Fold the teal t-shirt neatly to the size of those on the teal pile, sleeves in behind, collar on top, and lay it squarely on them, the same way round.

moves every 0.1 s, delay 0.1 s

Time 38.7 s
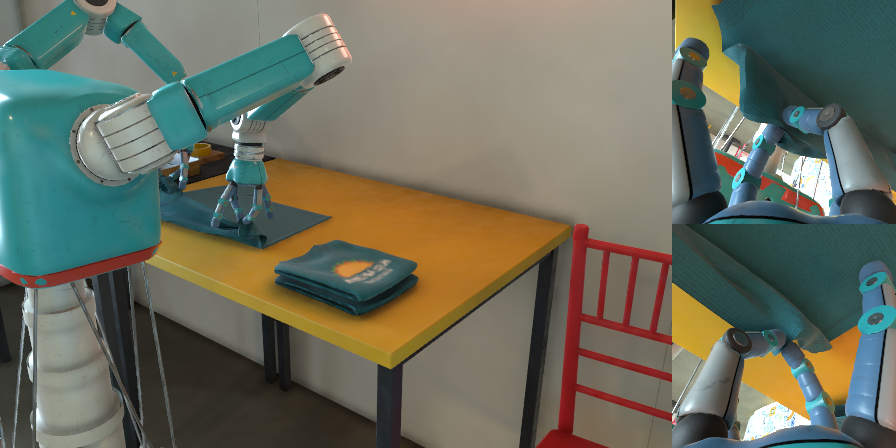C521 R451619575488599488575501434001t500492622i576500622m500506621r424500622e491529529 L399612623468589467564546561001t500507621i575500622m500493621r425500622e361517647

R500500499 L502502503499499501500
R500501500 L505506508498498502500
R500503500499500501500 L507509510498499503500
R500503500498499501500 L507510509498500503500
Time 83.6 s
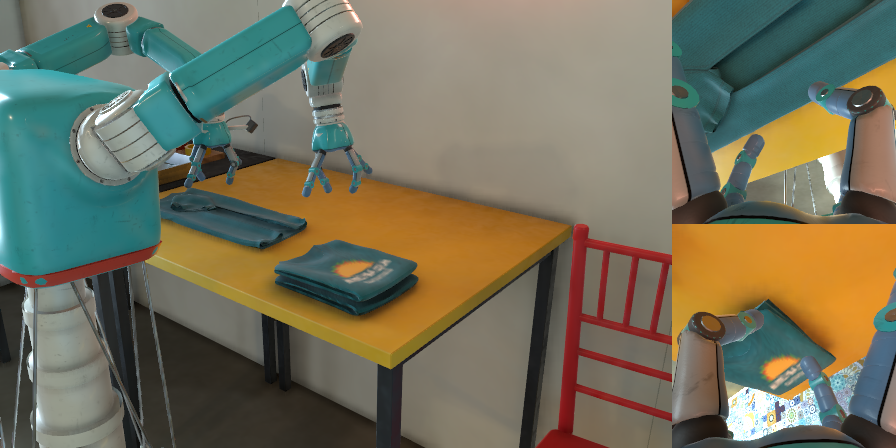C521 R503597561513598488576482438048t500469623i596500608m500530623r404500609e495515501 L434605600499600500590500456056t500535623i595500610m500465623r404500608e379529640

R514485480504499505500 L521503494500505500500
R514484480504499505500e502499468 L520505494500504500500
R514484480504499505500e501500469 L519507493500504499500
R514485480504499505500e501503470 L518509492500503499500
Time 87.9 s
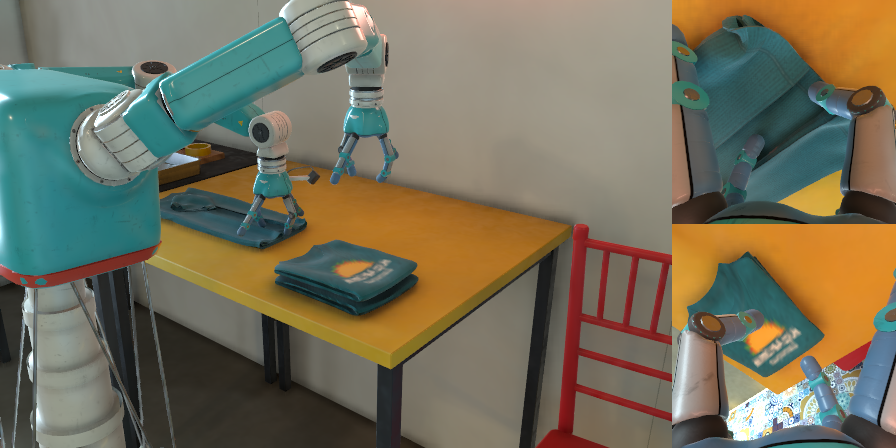C521 R514587546500600500579500439048t500469623i596500608m500530623r404500609e495516477 L465629587500600499579500439056t500535623i587500616m500465623r398500603e401557616

L500500500i502500498
Li502500498
Li502500498
Li502500498
hold
L499500500i502500498
hold
Li502500499
hold
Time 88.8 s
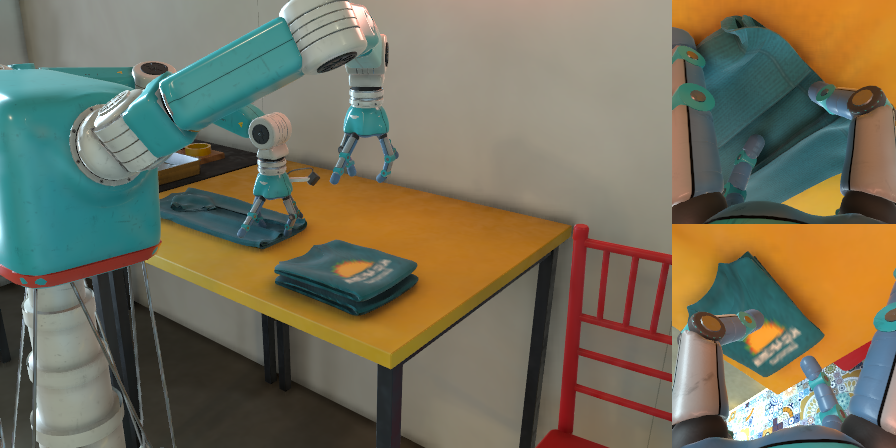C521 R514587546500600500579500439048t500469623i596500608m500530623r404500609e495516477 L465629587500600499579499439056t500535623i583500619m500465623r398500603e401557616

hold
hold
Li502500499
hold
Li502500499
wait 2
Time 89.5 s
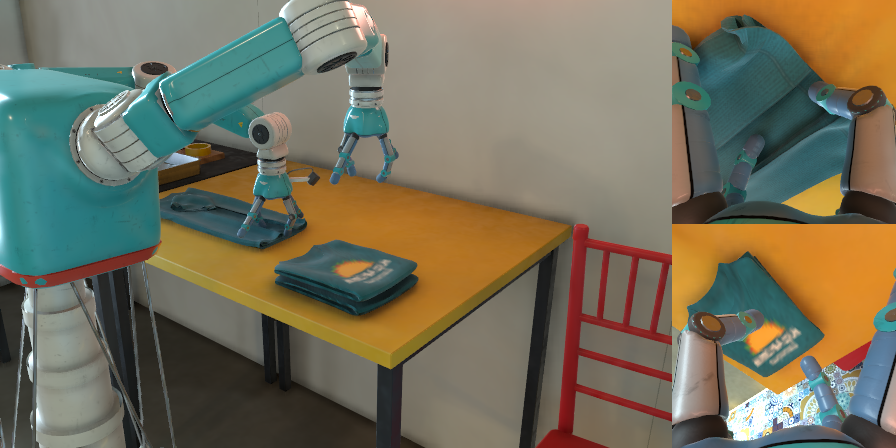C521 R514587546500600500579500439048t500469623i596500608m500530623r404500609e495516477 L465629587500600499579499439056t500535623i586500617m500465623r398500603e401557616

Li502500498
hold
hold
Lt500495501i503500498m500503501
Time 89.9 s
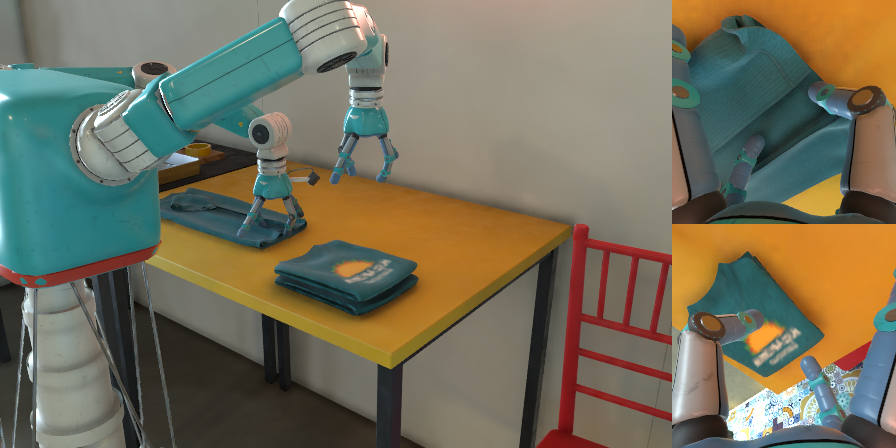C521 R514587546500600500579500439048t500469623i596500608m500530623r404500609e495516477 L465629587500600499579499439056t500535623i588500615m500465623r398500603e401557616

Li504500497
Lt500494500
Lt500493499m500504500
Lt500493499i502500498m500504500
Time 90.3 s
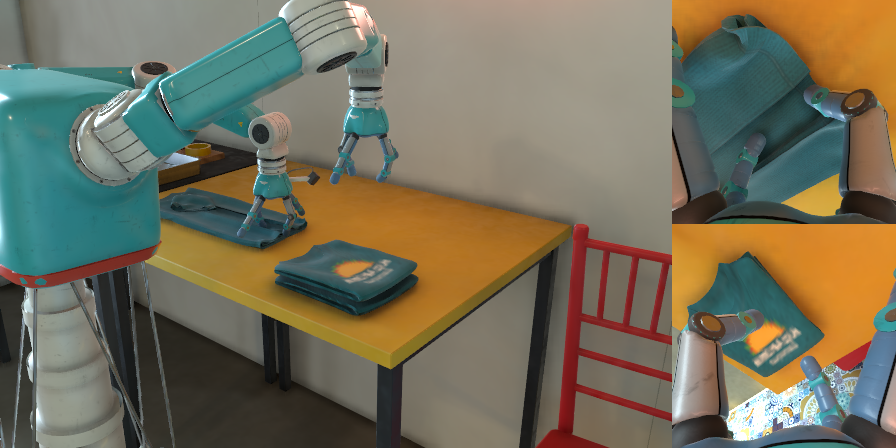C521 R514587546500600500579500439048t500469623i596500608m500530623r404500609e495516477 L465629587500600500579499439048t500529624i591500613m500467624r398500603e401557616

Li502500498m500504500
Li503500497m500504500
Li504500497m500504500
Li504500496m500504500
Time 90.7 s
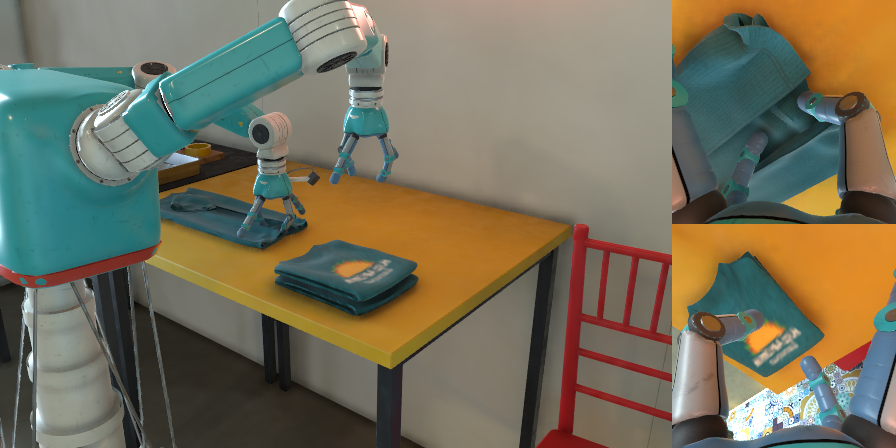C521 R514587546500600500579500439048t500469623i596500608m500530623r404500609e495516477 L465629587500600500579500439039t500524623i595500609m500471624r398500603e401557616

L500500499500500500500i503500497m500504500
Lm500504499
Lm500505499
hold
hold
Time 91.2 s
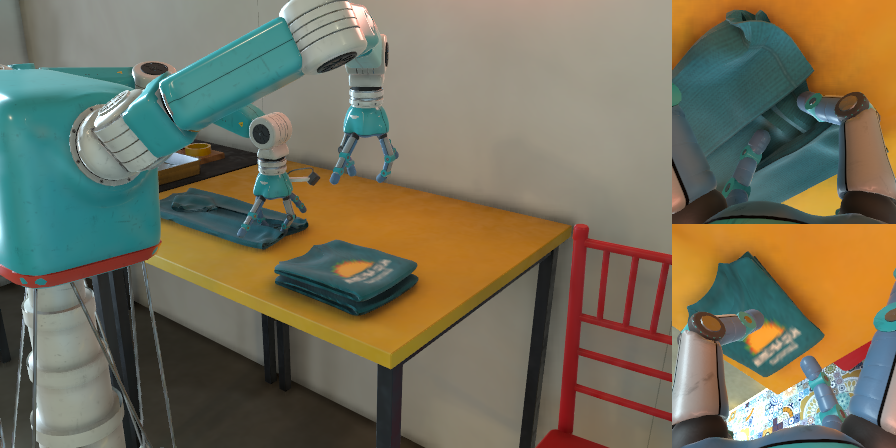C521 R514587546500600500579500439048t500469623i596500608m500530623r404500609e495516477 L465629587500600500579500439036t500524623i597500608m500474623r398500603e401557615

hold
Lt500497501m500502501
hold
Lt500497501m500502501
Lt500496500
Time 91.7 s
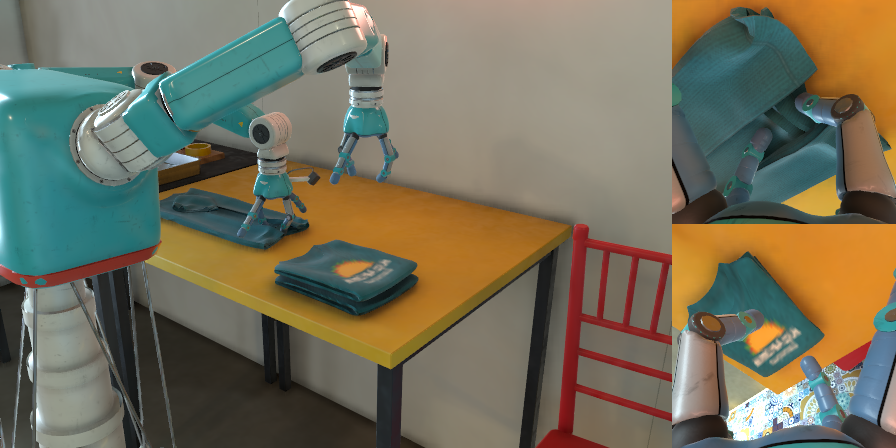C521 R514587546500600500579500439048t500469623i596500608m500530623r404500609e495516477 L465629587500600500579500439031t500521624i597500608m500476624r398500603e401557615

Lt500495500m500503501
Lt500495499
Lt500495499
L500501499m500504499
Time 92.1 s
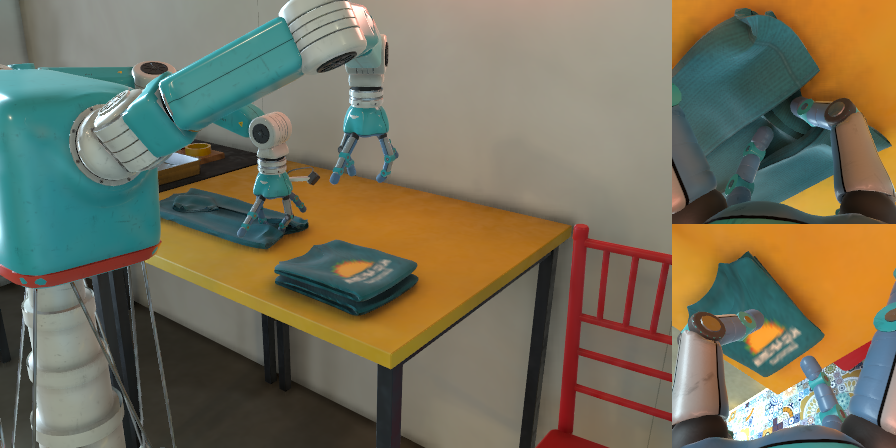C521 R513587546500600500579500439048t500469623i596500608m500530623r404500609e495516477 L465629587500600500579500439025t500516624i597500608m500477625r398500603e401557615

hold
Lm500504500
Lm500503500
Lm500503500
Lm500504499
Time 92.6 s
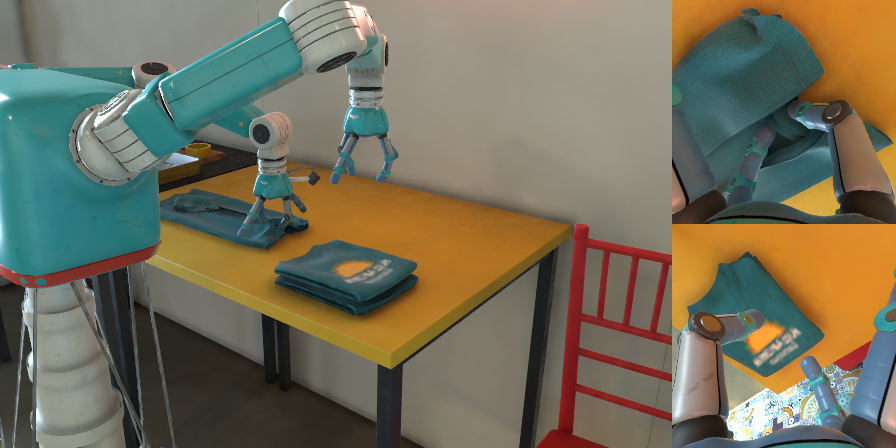C521 R514587546500600500579500439048t500469623i596500608m500530623r404500609e495516477 L465629587500600500579500439018t500514623i597500608m500482624r398500603e401557615

Lt500496500m500503500
Lm500504500
Lt500496500
Lt500495499m500504499
Lt500495499m500505499
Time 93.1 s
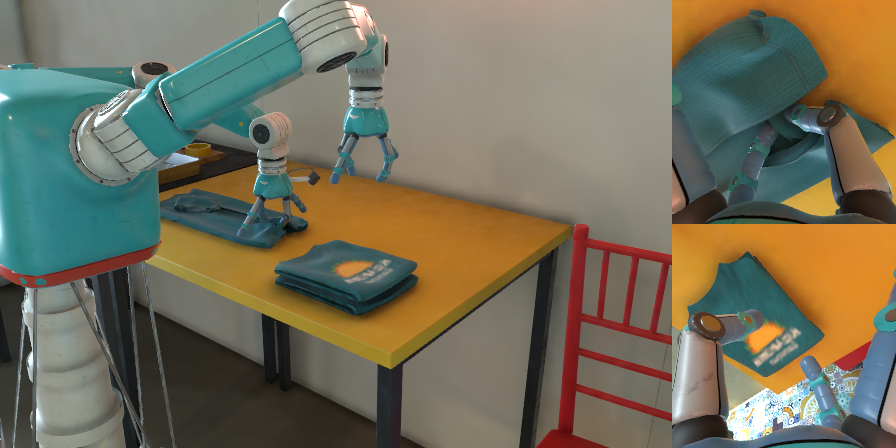C521 R514587546500600500579500439048t500469623i596500608m500530623r404500609e495516477 L465629587500600500579500439011t500509623i597500608m500485624r398500603e401557615

Lt500495498m500505498
hold
Lm500505498
hold
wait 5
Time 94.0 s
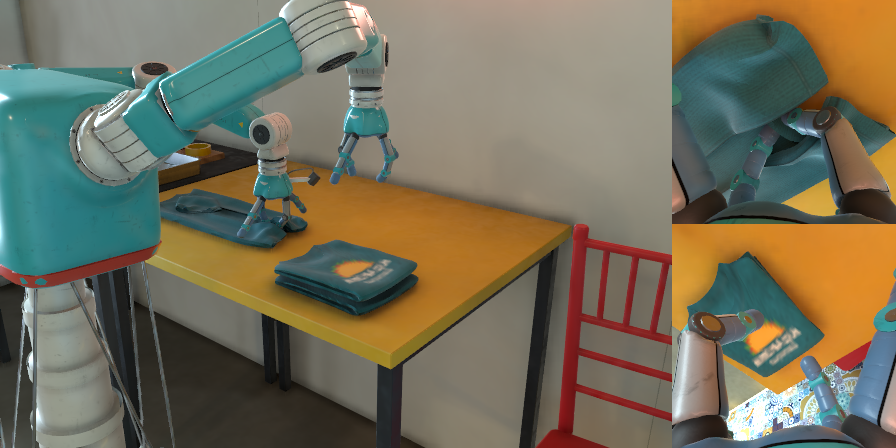C521 R514587546500600500579500439048t500469623i596500608m500530623r404500609e495516477 L465629587500600500579500439004t500506622i597500608m500488623r398500603e401557615

hold
L499498499
hold
hold
L500499500m500504498
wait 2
L499496499m500504499
L499493500
L499490500
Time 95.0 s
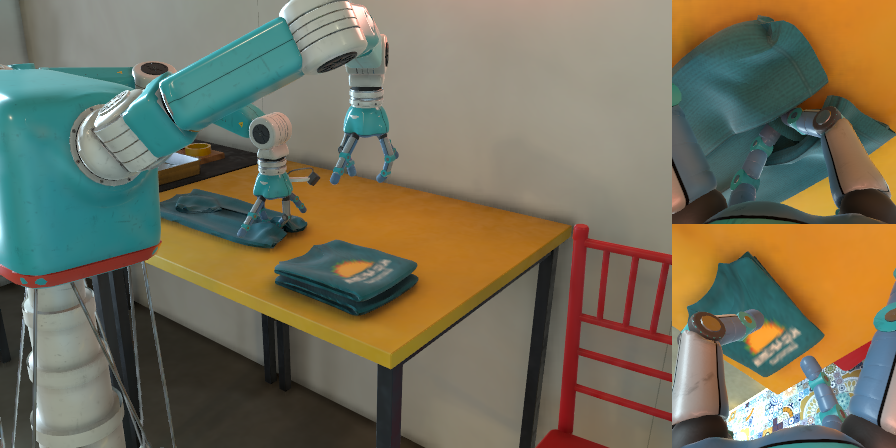C521 R514587546500600500579500439048t500469623i596500608m500530623r404500609e495516477 L465628587500600500579500439004t500506622i597500608m500489623r398500603e401556616

L499489500m500505498
L499488500
L499488500
L499489500
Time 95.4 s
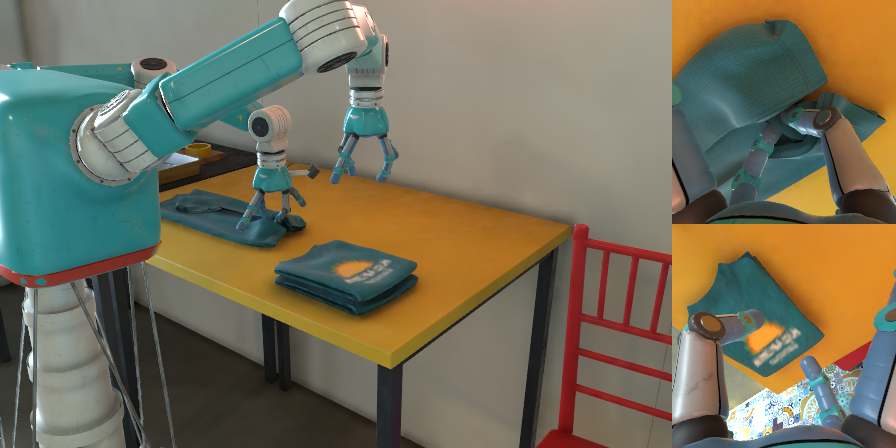C521 R514587546500600500579500439048t500469623i596500608m500530623r404500609e495516477 L465624587500600500579500439003t500506622i597500608m500490623r398500603e401553617

L499491499t500497499
L499494499
hold
hold
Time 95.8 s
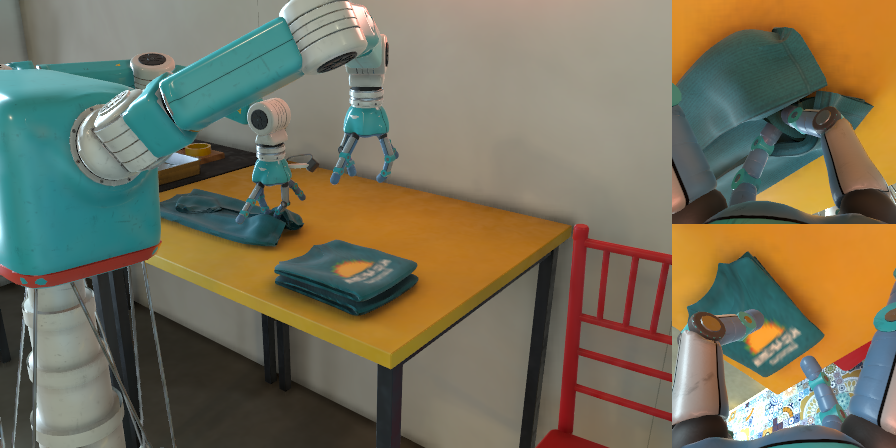C521 R514587546500600500579500439048t500469623i596500608m500530623r404500609e495516477 L465621588500600500579500439003t500506623i597500608m500490623r398500603e400552617

hold
L499493500
L499487500
L498484501
L496485502500500499500
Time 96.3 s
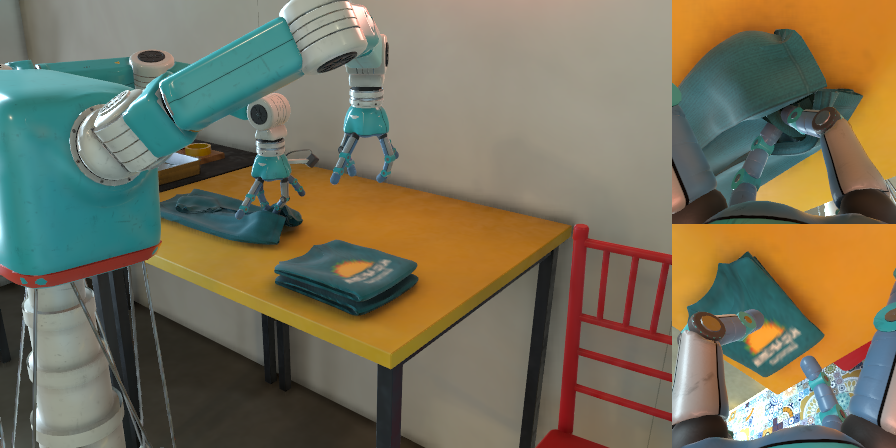C521 R514587546500600500579500439048t500469623i596500608m500530623r404500609e495516477 L465618588500600500579500439003t500506623i597500608m500489623r398500603e400551617

L495485503499500499500
L494485503499500499500
L494485504499500498500
L493486504498500498500
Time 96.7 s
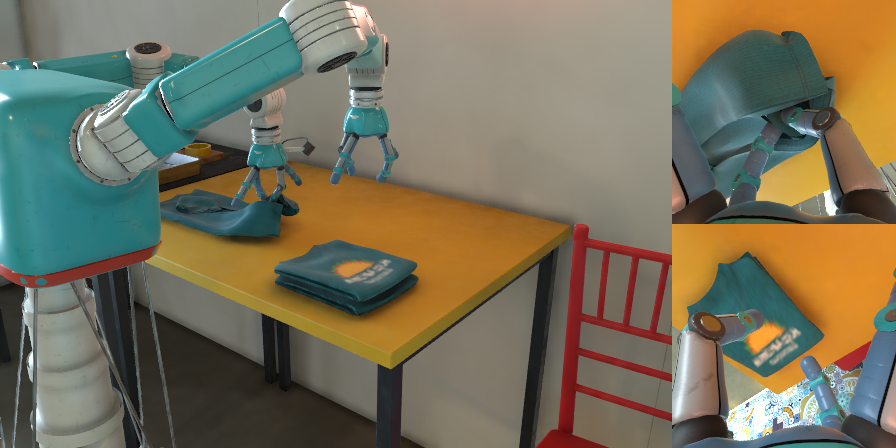C521 R514587546500600500579500439048t500469623i596500608m500530623r404500609e495516477 L463612590502600498579497439003t500506623i597500608m500490623r398500603e397546622

L491486505498500498500
L490486506498500498500
L489487507498500498500
L488488507498500498500
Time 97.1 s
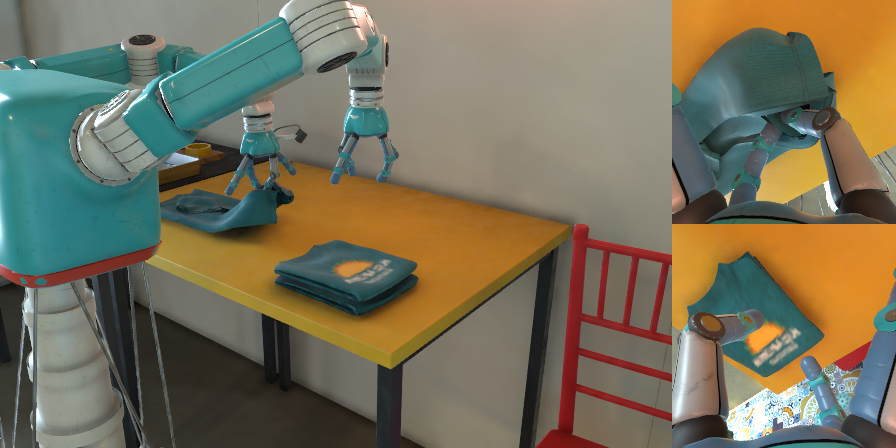C521 R514587546500600500579500439048t500469623i596500608m500530623r404500609e495516477 L459607592505600495579493439003t500506623i597500608m500490623r398500603e393542629

L487489508498500497500
L487489509497500497500m500505498
L486489509497500497500
L486490509497500497500
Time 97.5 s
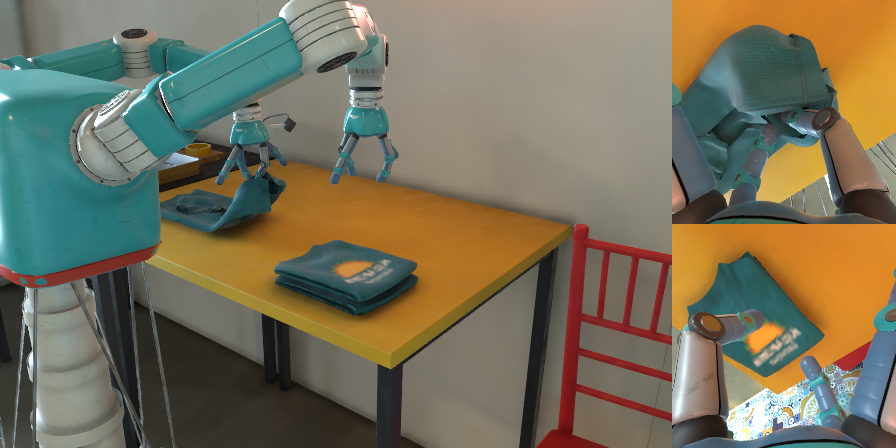C521 R514587546500600500579500439048t500469623i596500608m500530623r404500609e495516477 L454602596509599491579487440003t500507623i597500608m500490623r398500603e386540637

L485492510497500497500
L484493510497500497500
L484493511497500497500
L484493511497501496500
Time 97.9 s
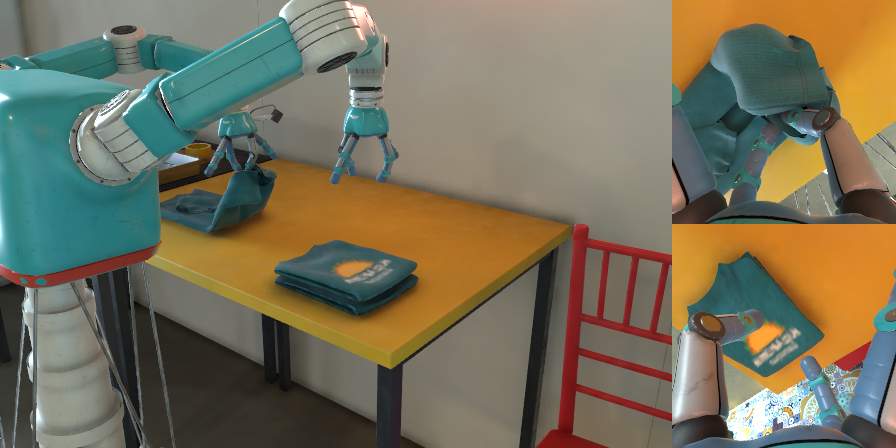C521 R514587546500600500579500439048t500469623i596500608m500530623r404500609e495516477 L448600600513598487578482441003t500507623i597500608m500490623r398500603e380539643

L483494511497501496500
L482496511497500496500
L482497511496500496500
L482497512496500497500
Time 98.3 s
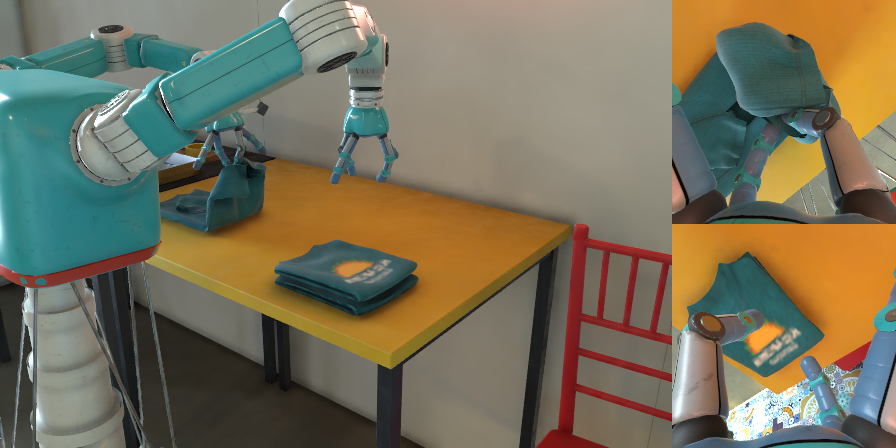C521 R514587546500600500579500439048t500469623i596500608m500530623r404500609e495516477 L441598606520596481576473441003t500507623i597500608m500490623r398500603e368540652

L483498512497500497500
L484499511497500496500
L490499506
L496499502
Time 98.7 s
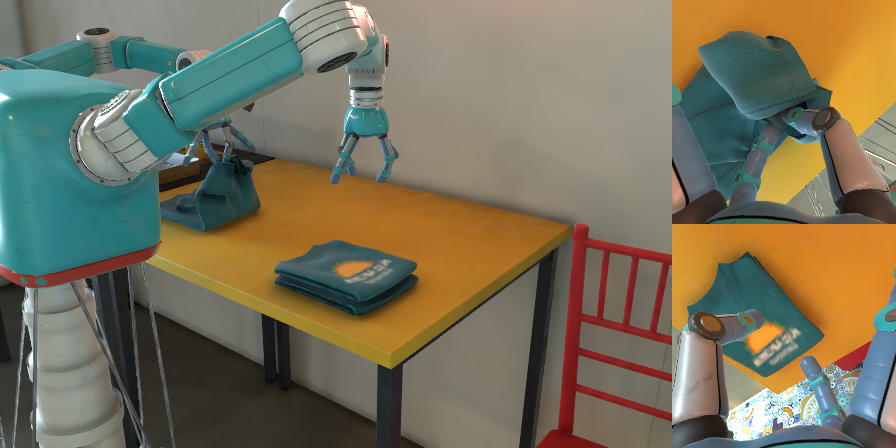C521 R514587546500600500579500439048t500469623i596500608m500530623r404500609e495516477 L435598611524594477575467443003t500507623i597500608m500490623r398500603e360541657

hold
hold
hold
hold
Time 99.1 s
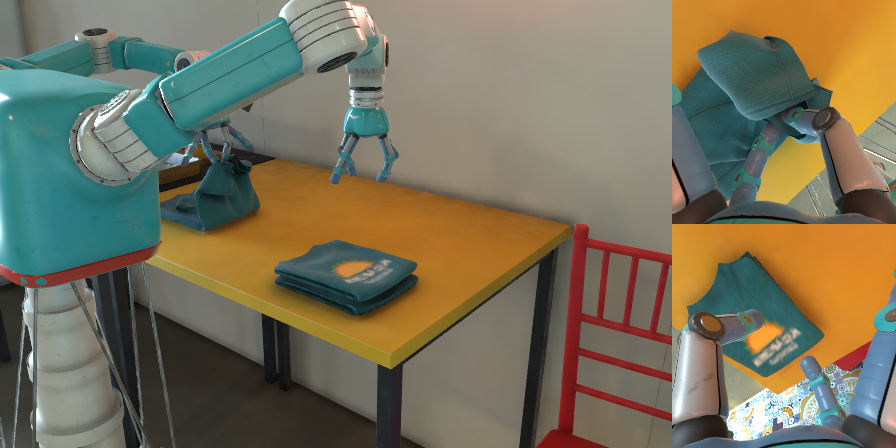C521 R514587546500600500579500439048t500469623i596500608m500530623r404500609e495516477 L435598611524594477575467443003t500507623i597500608m500490623r398500603e358541657

hold
hold
hold
hold
hold
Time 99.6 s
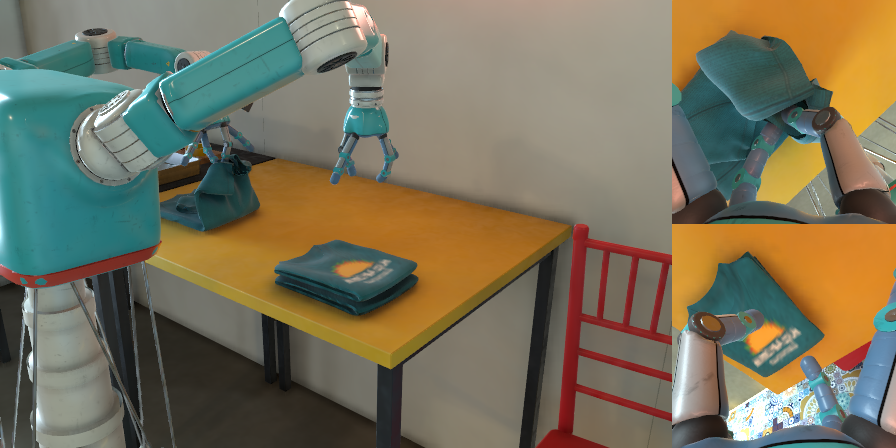C521 R514587546500600500579500439048t500469623i596500608m500530623r404500609e495516477 L435598611524594477575467443003t500507623i597500608m500490623r398500603e358541657

hold
hold
hold
L492500504499500498500
L485501510497500497500
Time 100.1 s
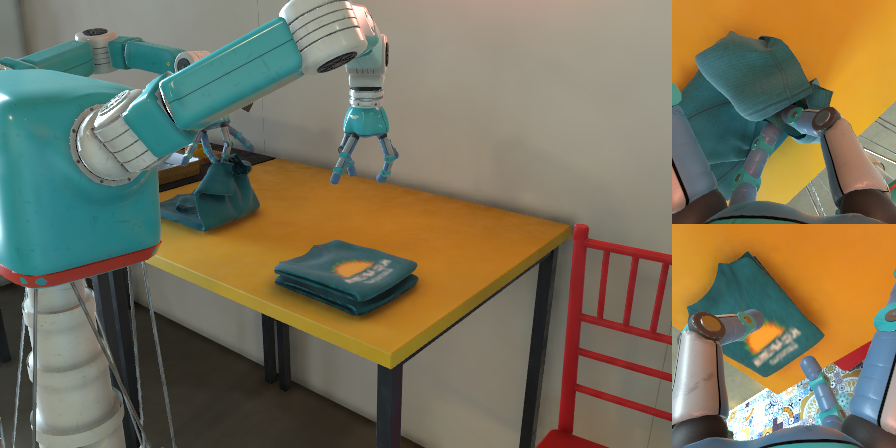C521 R514587546500600500579500439048t500469623i596500608m500530623r404500609e495516477 L435598611524594477575467443003t500507623i597500608m500490623r398500603e358541657

L482502512496500496500
L482503511497500496500
L484504510497500496500
L484504510497500497500
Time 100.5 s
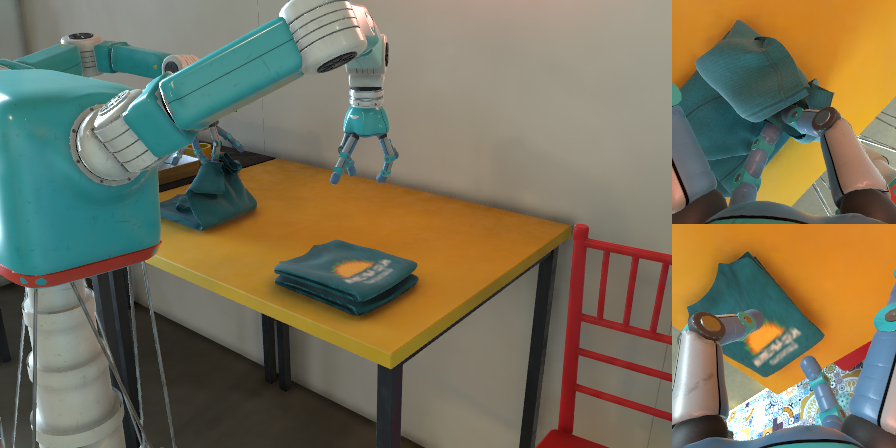C521 R514587546500600500579500439048t500469623i596500608m500530623r404500609e495516477 L428599616529592472573460445003t500507623i597500608m500490623r398500603e348544661

L484505510497501497500e476504504
L485506510497501497500
L486507509497500497500
L486508509497500497500
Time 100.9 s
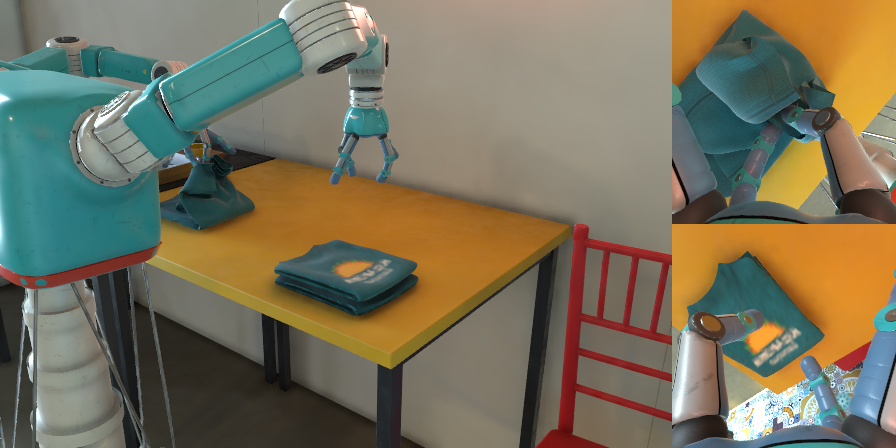C521 R514587546500600500579500439048t500469623i596500608m500530623r404500609e495517477 L421603621534588467571453447003t500507623i597500608m500490623r398500603e335547664

L487509508498500497500
L488509508498500497500
L489510507498500498500
L490510506498500498500
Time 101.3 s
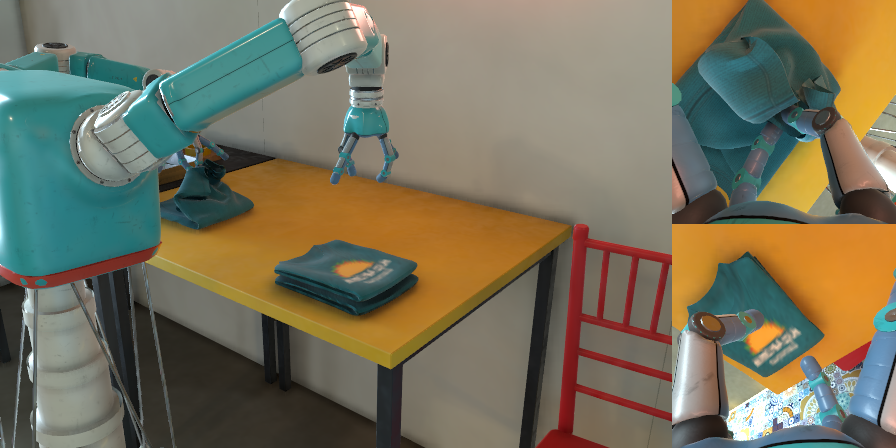C521 R514587546500600500579500439048t500469623i596500608m500530623r404500609e495517477 L416607625537586464569449449003t500507623i597500608m500490623r398500603e328551665

L490511506498500498500
L491511505499500498500
L493512504499500498500
L494511503
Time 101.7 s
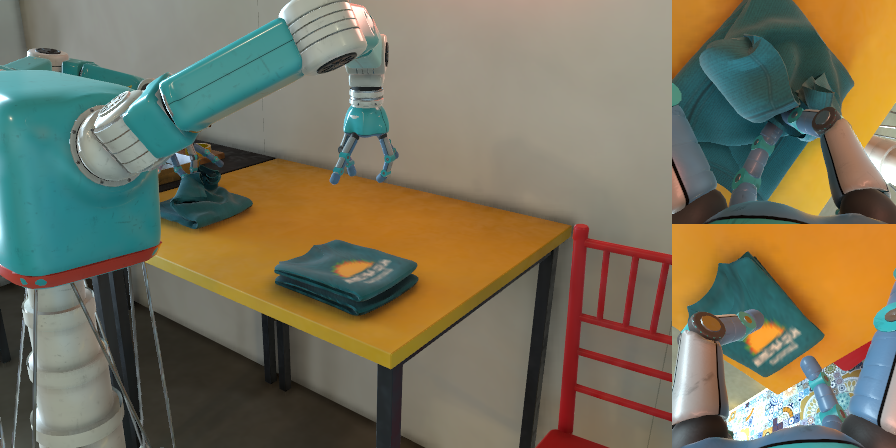C521 R514587546500600500579500439048t500469623i596500608m500530623r404500609e495517477 L413612627539584462567446450003t500507623i597500608m500490623r398500603e324553665

L496506502
hold
L500499500
hold
hold
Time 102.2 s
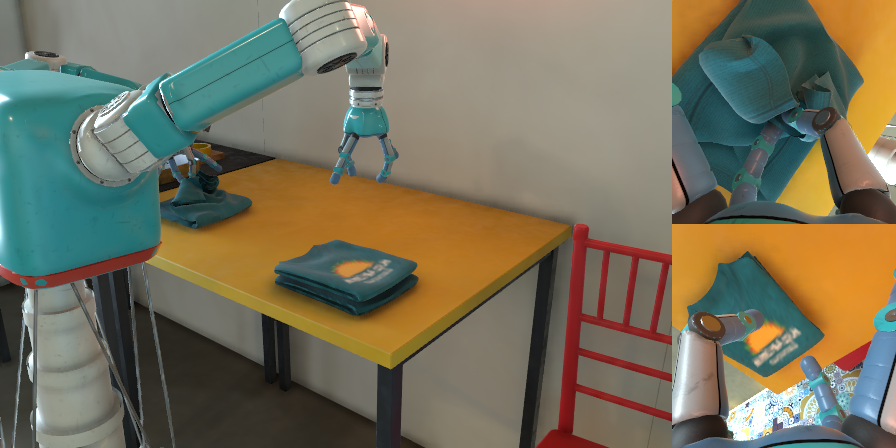C521 R514587546500600500579500439048t500469623i596500608m500530623r404500609e495517477 L412614628540583462567445450003t500507623i597500608m500490623r398500603e322555664

hold
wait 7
L497500501
L495502502
L494503503
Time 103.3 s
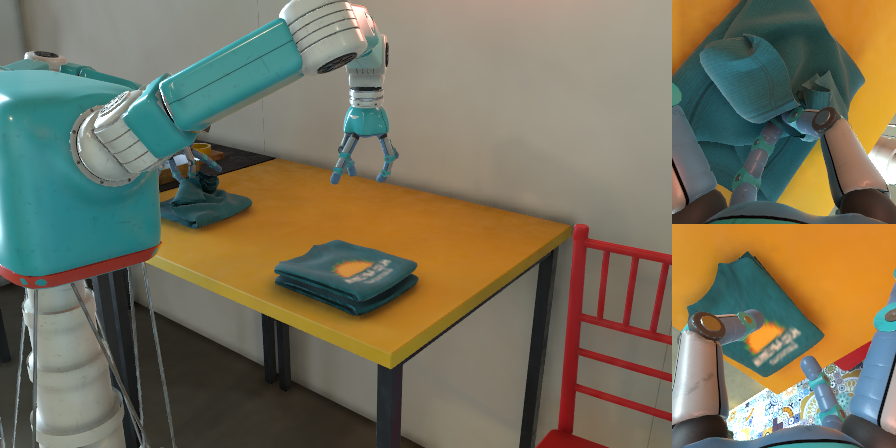C521 R514587546500600500579500439048t500469623i596500608m500530623r404500609e495517477 L412615628540583462567445450003t500507623i597500608m500490623r398500603e321555664

L493503504
L492504505499500499500
L492504505
L492504505
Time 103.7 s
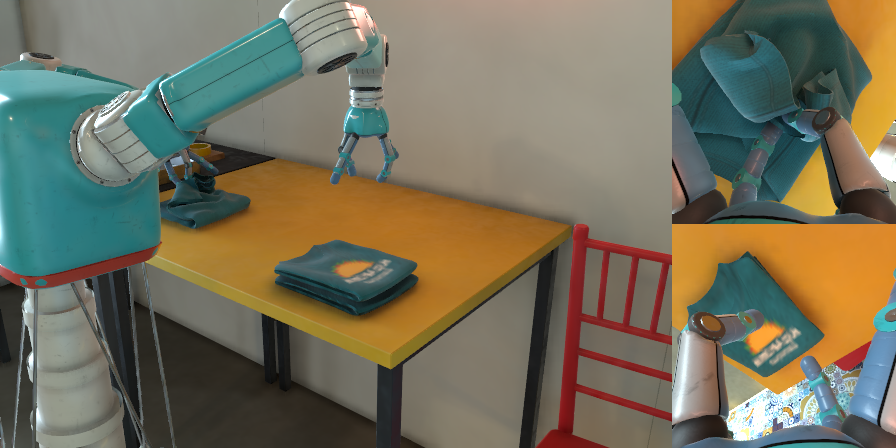C521 R514587546500600500579500439048t500469623i596500608m500530623r404500609e495517477 L409617630541583461566444451003t500507623i597500608m500490623r398500603e318556664

L493503504
L494503503
L495502503
hold
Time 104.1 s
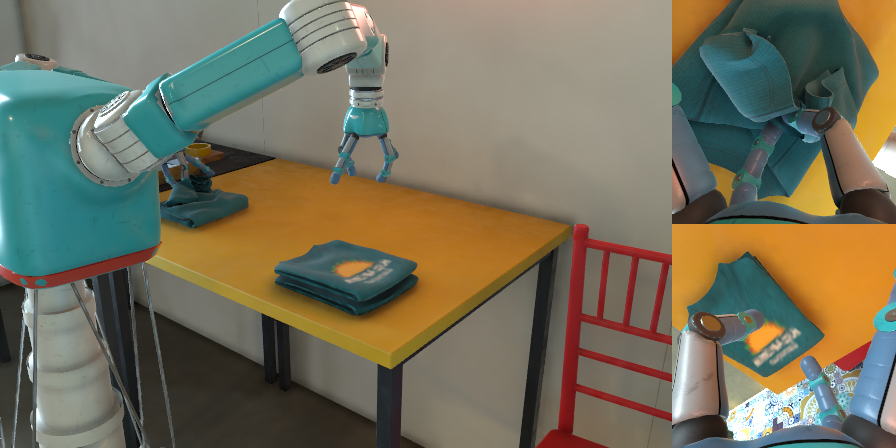C521 R514587546500600500579500439048t500469623i596500608m500530623r404500609e495517477 L407619632541583461566444451003t500507623i597500608m500490623r398500603e315557664

L498499500
hold
hold
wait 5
L499499501
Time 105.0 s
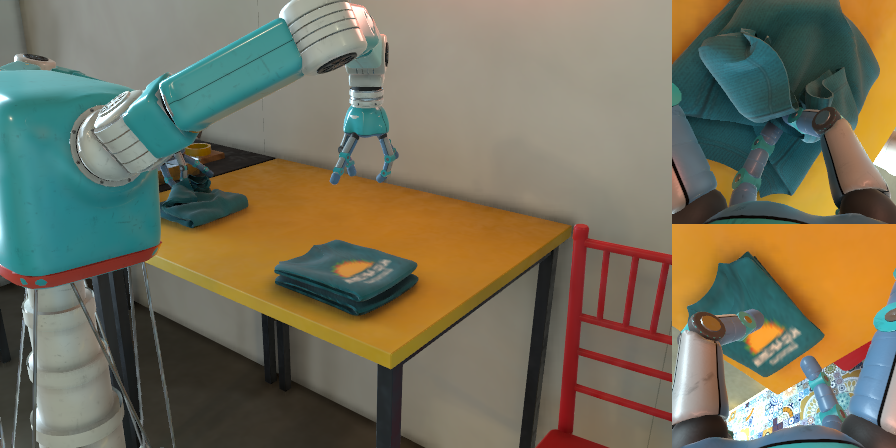C521 R514587546500600500579500439048t500469623i596500608m500530623r404500609e495517477 L406619633541583461566444451003t500507623i597500608m500490623r398500603e315557664

L499500502
L498501503
L497501503
L497500503
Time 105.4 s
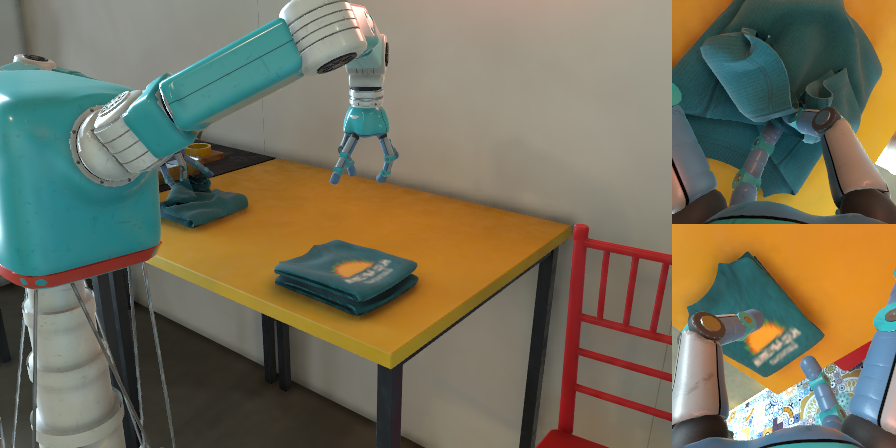C521 R514587546500600500579500439048t500469623i596500608m500530623r404500609e495517477 L406620634541583461566444451003t500507623i597500608m500490623r398500603e314557664

L498499502
L499499501
hold
hold
hold
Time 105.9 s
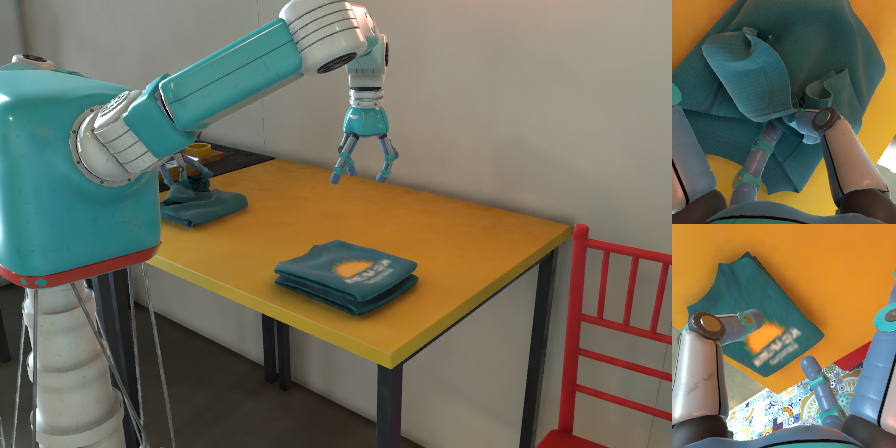C521 R514587546500600500579500439048t500469623i596500608m500530623r404500609e495517477 L405620635541583461567444451003t500507623i597500608m500490623r398500603e314557663

hold
Lt500503500m500498500
hold
Lt500503500m500497500
Lt500503500
Lt500504500m500497500
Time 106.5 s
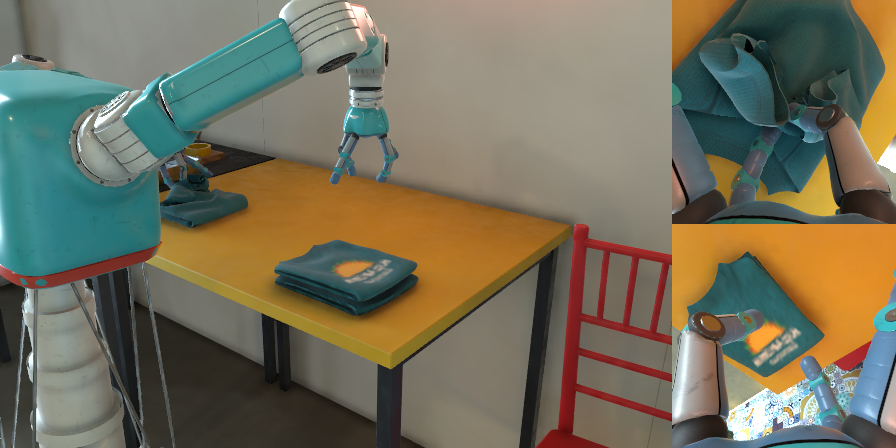C521 R514587546500600500579500439048t500469623i596500608m500530623r404500609e495517477 L405620635541583461566444451008t500510623i597500608m500488623r398500603e314557663

Lt500503500
Lm500497500
hold
Lm500497500
hold
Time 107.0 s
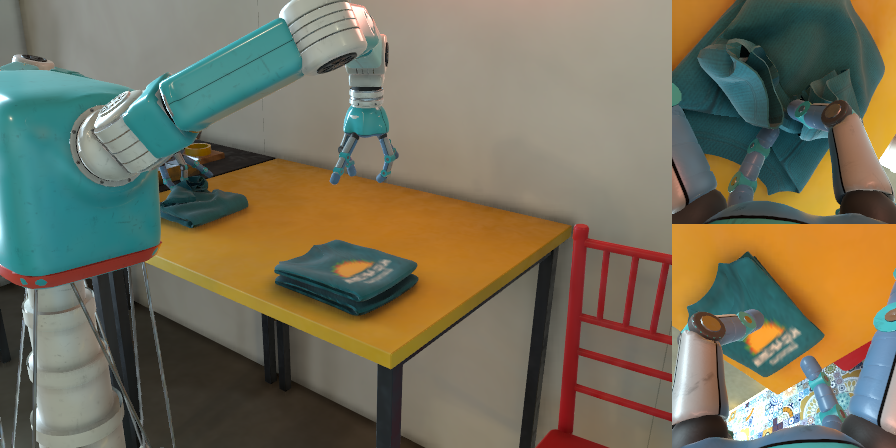C521 R514587546500600500579500439048t500469623i596500608m500530623r404500609e495517477 L405620635541583461566444451015t500513623i597500608m500484623r398500603e314557663

Lm500497500
hold
Lm500498500
L499499500m500498500
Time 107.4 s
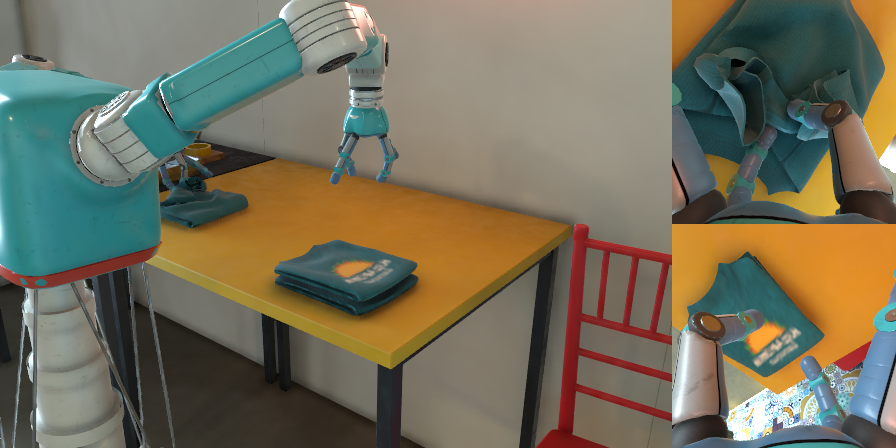C521 R514587546500600500579500439048t500469623i596500608m500530623r404500609e495517477 L405620635541583461566444451018t500513623i597500608m500481623r398500603e314557663

L498498501502500502500m500498500
L497497502503500503500m500498500
L496497502504500504500m500498500
L495497502504500505500m500498500
